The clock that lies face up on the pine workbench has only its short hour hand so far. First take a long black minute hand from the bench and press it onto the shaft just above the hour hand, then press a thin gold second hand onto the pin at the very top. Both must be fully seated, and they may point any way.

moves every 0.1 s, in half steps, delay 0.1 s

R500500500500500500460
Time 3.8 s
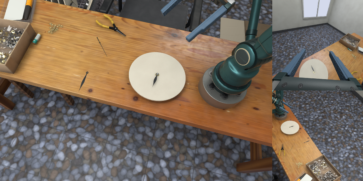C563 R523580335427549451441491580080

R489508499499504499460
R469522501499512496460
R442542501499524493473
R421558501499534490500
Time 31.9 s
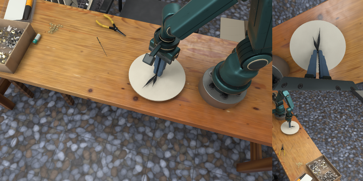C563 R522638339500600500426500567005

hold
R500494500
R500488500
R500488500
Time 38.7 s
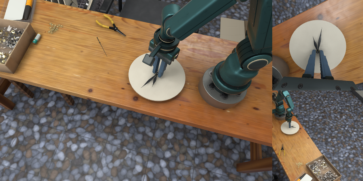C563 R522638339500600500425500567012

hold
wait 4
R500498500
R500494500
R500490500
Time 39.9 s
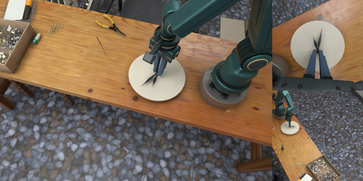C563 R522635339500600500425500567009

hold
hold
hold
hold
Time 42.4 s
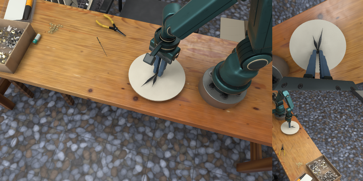C563 R522638339500600500425500567009

R497500497
R499504499
hold
hold
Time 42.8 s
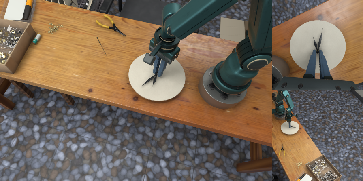C563 R522638339500600500425500567009

hold
hold
R500500500501500499510
R500500500501500499503
hold
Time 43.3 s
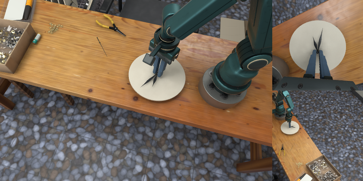C563 R522638339500600500425500567011

hold
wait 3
R500494500
R500490500
hold
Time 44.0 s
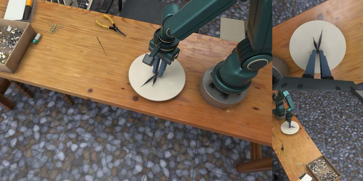C563 R522638339500600500425500567012

hold
hold
hold
R500500500500500500497
hold
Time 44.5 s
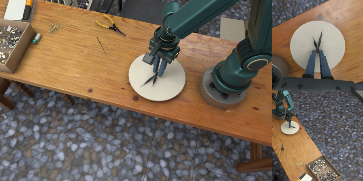C563 R522637339500600500425500567012

hold
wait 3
R500502500
R500506500
R500508500
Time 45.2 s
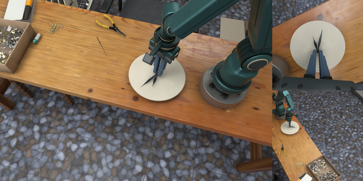C563 R522637339500600500425500567008

R500510500
R500510500
R500514500
R500518500
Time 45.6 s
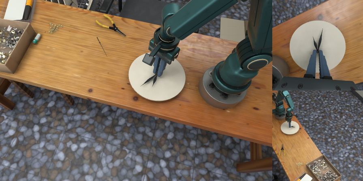C563 R522638339500600500425500567008

R500520500
hold
hold
R501520501
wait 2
R501524501
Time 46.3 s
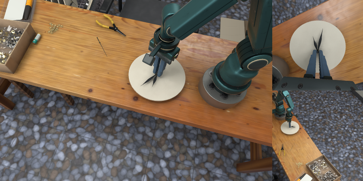C563 R522638339500600500425500566008

hold
R501526501500500500500
hold
hold
hold
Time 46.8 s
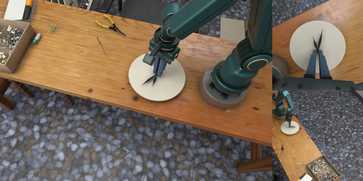C563 R522638339499600500425500566008

R501532501
R501538501
R501540501
R500500500500500500500
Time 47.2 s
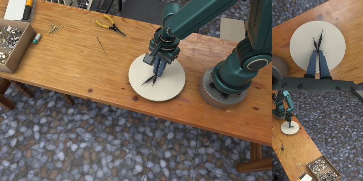C563 R521638339499600500425500566008

hold
hold
hold
hold
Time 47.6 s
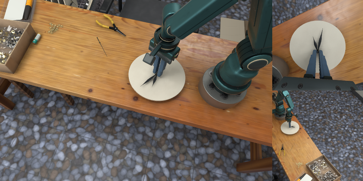C563 R521638339499600500425500566008

R500520500
R500534500
R500538500
hold
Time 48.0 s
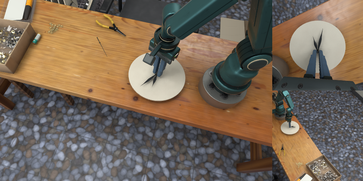C563 R521638339499600500425500566008

R500500500
hold
hold
hold
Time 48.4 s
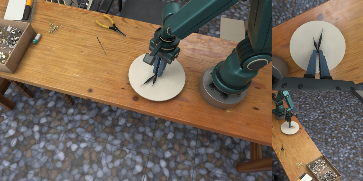C563 R522638339499600500425500566008

hold
R500496500
R500492500
R500492500
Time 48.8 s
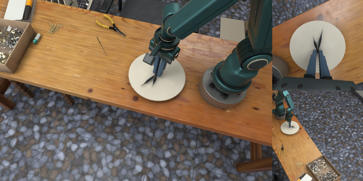C563 R522637339499600500425500566008

hold
hold
hold
R499498501496500504503
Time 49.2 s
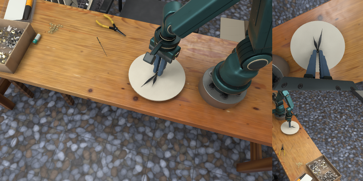C563 R522636339499600500425500566008

R499498501491500508503
R499498499484502515497
R500498497477504523500
R500498497471504528500
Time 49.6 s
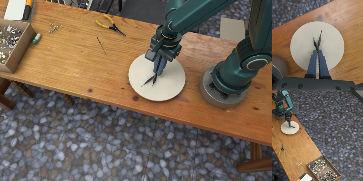C563 R521636339495600495425500567006

R499498499469504531500
R496498498467504532500
R496498498466504533500
R496496498467504535500
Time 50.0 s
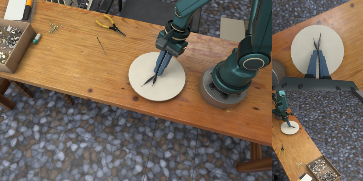C563 R522636339479595478427500569006

R496496498467504535500
R496496498467504535500
R494496500467504535500
R494496500470504532500
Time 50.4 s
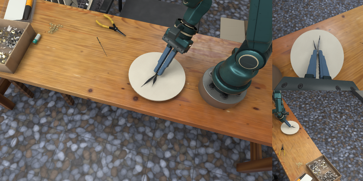C563 R521636338461584461429500571006

R496496501473504530500
R497498500479504524500
R499498501485504516500
R500500500492502509500
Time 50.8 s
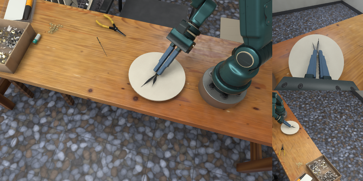C563 R521635338447568449431500572006

R500500500
R500500500
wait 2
R500504500
R500508497
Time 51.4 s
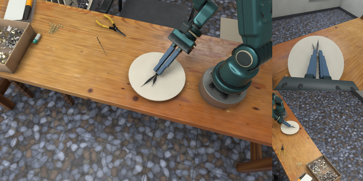C563 R521635338444564448432500573006

R500510497
R500508497
R500506500
R500506500
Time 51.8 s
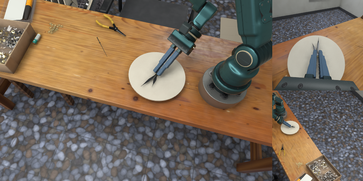C563 R520636338444564447432500573006

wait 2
R500508500
R500512500
R500514500
R500518500
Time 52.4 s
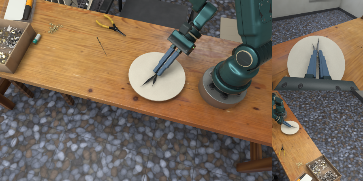C563 R520636338443563447432500573006

R500520500
R500522500
R499518501502500496497
hold
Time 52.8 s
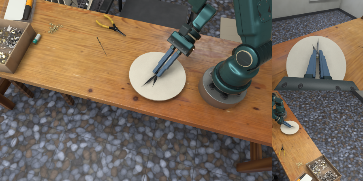C563 R520637337443562447432500573007

R501518504504500496500
R501516504504500496503
hold
R503516503
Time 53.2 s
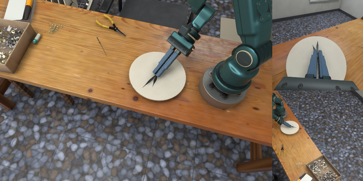C563 R520637337443562446431500573005

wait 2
R501508501
R500500500
R500492500
R500484500
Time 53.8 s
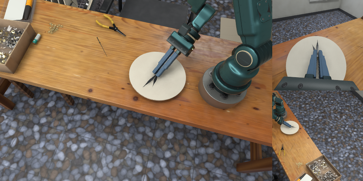C563 R520637337443563446431500573005

R500484500
R500488500501500499500
hold
hold
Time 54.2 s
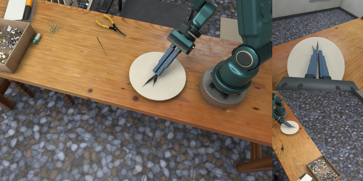C563 R520635337444564447432500573005

hold
hold
R484502485503500497508
R468504473507502493500
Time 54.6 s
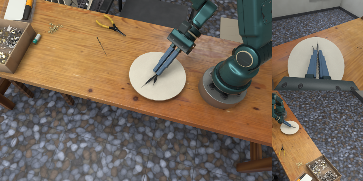C563 R520634337444564448431500573006

R457506461509502489500
R457506461509502489500
R469504471
hold
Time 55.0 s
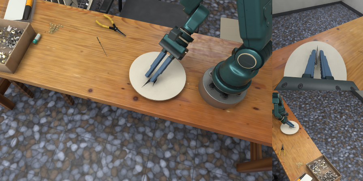C563 R513635331448570451432500573013

R493500495
hold
hold
hold
R501506499500496500500
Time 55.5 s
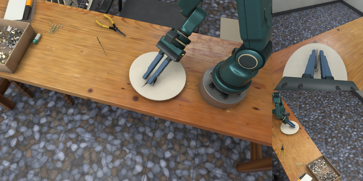C563 R512636330448571452432500574013

R502510496500494500500
R500514497500494500500
R501512499
R500508500
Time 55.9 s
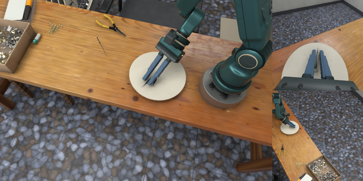C563 R512637330449570450430500572013

hold
R500502500
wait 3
R500500500500500500494
hold
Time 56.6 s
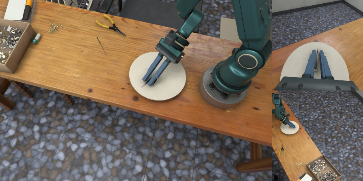C563 R512638330449570450430500571013

hold
hold
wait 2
R500494500
R500488500
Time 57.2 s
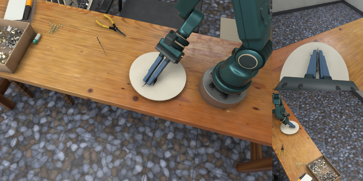C563 R512638330449570450430500571006

R500478500497500503500
R500470500494500508500
R500464500491500511500
R500464500491500511500
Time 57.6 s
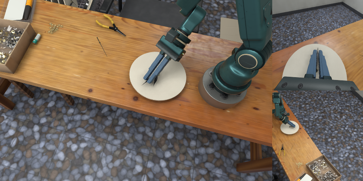C563 R512634330448568449430500572006

R500474500493498507500
R500486500496500504500
hold
hold
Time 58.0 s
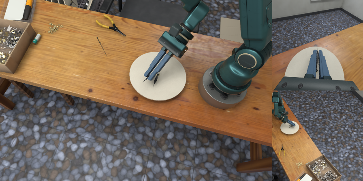C563 R512630330445564446430500571006

hold
R500516500503500497500
R500530500504500496500
R500534500504500496500
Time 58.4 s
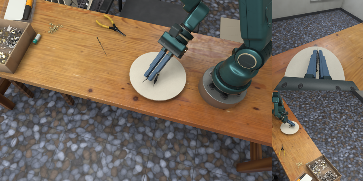C563 R512631330445565447430500571006

R500528500
hold
hold
hold
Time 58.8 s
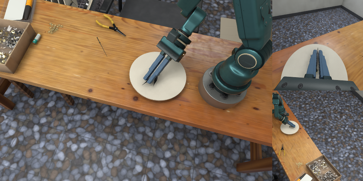C563 R512636330446566448430500571006

hold
R500502500
R500504500
R500506500
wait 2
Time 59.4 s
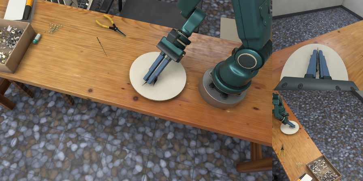C563 R512636330446566448430500571006

hold
R500500500500500500506
hold
hold
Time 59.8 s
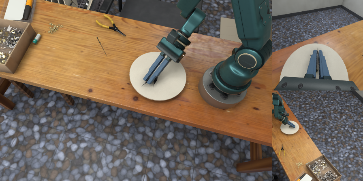C563 R512636330446566448430500571010

hold
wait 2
R505494506500500500496
R515488514
R530488527499502501500
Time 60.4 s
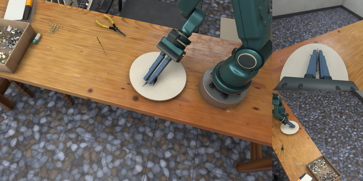C563 R512636330446566448430500571006

R540494536497502503500
R544500541497504503500
R542502538
R528502526499502501500
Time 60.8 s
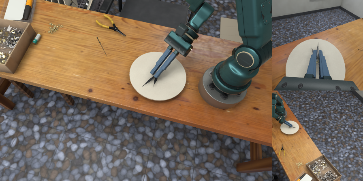C563 R519635336445565448431500573006

hold
hold
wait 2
R501504501
R501508501
